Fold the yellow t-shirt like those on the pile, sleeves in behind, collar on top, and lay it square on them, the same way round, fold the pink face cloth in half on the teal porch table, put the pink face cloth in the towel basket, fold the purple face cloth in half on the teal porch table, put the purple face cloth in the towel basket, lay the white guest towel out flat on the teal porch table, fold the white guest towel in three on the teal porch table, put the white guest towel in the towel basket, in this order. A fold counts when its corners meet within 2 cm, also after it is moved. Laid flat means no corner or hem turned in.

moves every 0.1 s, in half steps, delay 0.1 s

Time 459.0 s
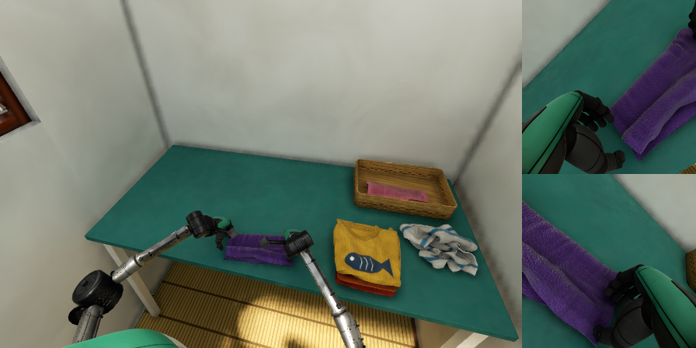C538 R524703390496600501505499600045t515517624i521577626m504578625r487578622l473580609e558680291 L465695397498600497468496405044t515483624i521424625m504423625r487423622l473421610e385673339

R500510500
R500506500
hold
hold
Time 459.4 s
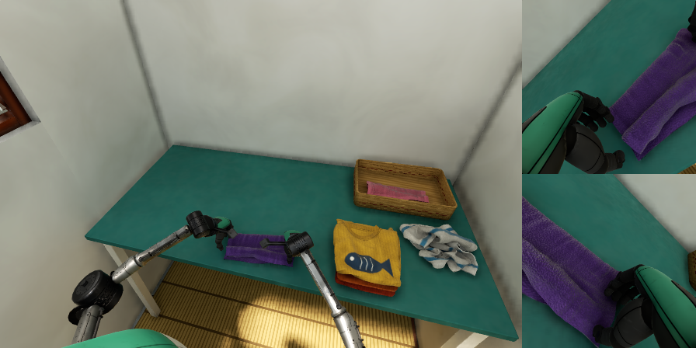C538 R524704390497600500505500600046t515516624i521577626m504577625r487578622l473580609e557680291 L465695397498600497468496405044t515483624i521424625m504423625r487423622l473421610e385673339

hold
R500500500t500502500i500499500r500496500l500496500
R500500502t501508499i500496500m500498500r500494500l500494500
Rt500501500i500499500m500499500r500496500l500496500
R500498502t501511498i500493499m500496499r500496500l500496500
R500498502t501522495i500487498m500493499r500496500l500497500
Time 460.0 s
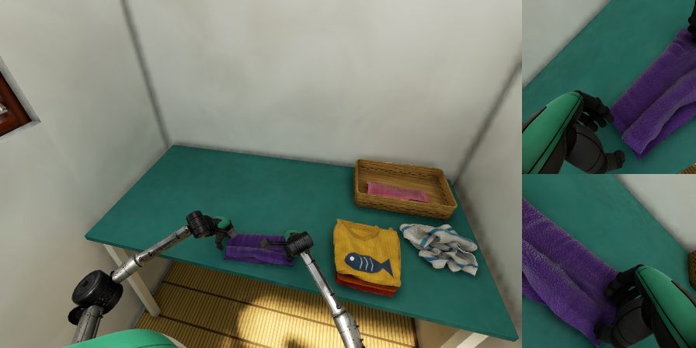C538 R524704391497600500505500600040t515520624i521575626m504576625r488573622l473575609e557680291 L465695397498600497468496405044t515483624i521424625m504423625r487423622l473421610e385673339

R500500502t502530491i500483496m500491498l500497500
R500500502t502524492i500486496m500491498r500496500l500496500
R500498502i500490498m500492499r500494500l500494500
R500498504t501506499i499493499r500494500l500494500
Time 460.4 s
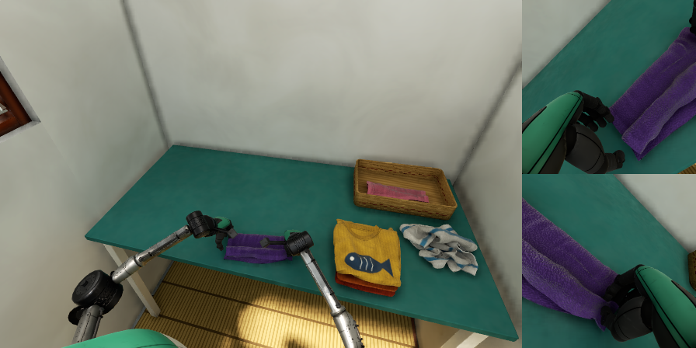C538 R524705391497600500505500600005t517544619i521562623m504566623r488568622l472570609e557680291 L465695397498600497468496405044t515483624i521424625m504423625r487423622l473421610e385673339

Rt500505499r500495500l500495500
R500498502t500503500m500497501r500495500l500495500
R500498502t500504499m500497500l500496500
R500498502r500497500l500497500
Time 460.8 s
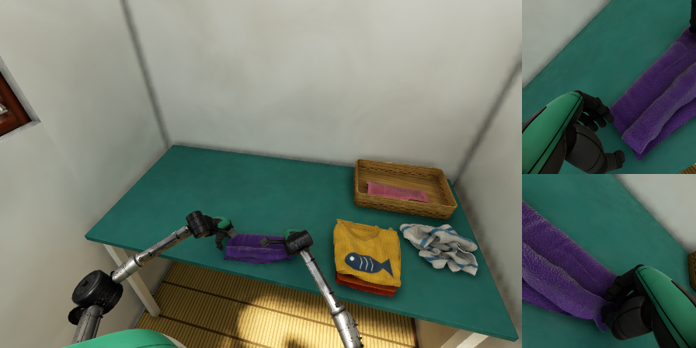C538 R524704392497600500505500600003t516544620i520561624m504562624r488561622l472563609e556680292 L465695397498600497468496405044t515483624i521424625m504423625r487423622l473421610e385673339

R500498502t501507498i500491498m501496499r500498500l500498500
R500498504t502515494i500487496m501494498
R502500504t502516493i500486496r500499500l500499500
R502500504t502517492i500485495m500493498r500498500l500498500
